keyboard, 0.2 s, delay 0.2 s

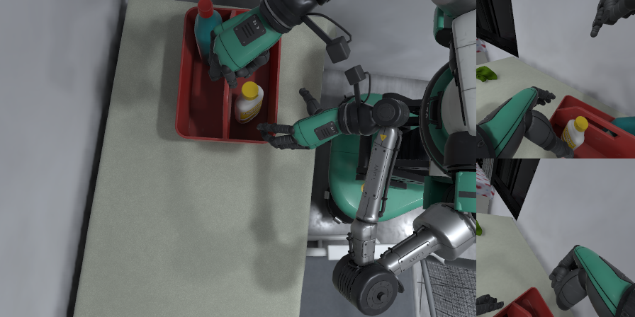R -10 642 219, -17 97 -19, -88 -23 -42, 0, tips 21 44 80, 18 46 124, 6 44 74, -10 40 66, -22 38 60. L 95 806 212, -46 71 52, 73 -2 68, 96, tips 15 12 123, 21 -106 124, 4 -106 126, -13 -107 122, -28 -105 102. Camera 1098, 0 99 14, 100 0 0

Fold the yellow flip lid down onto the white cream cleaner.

esc
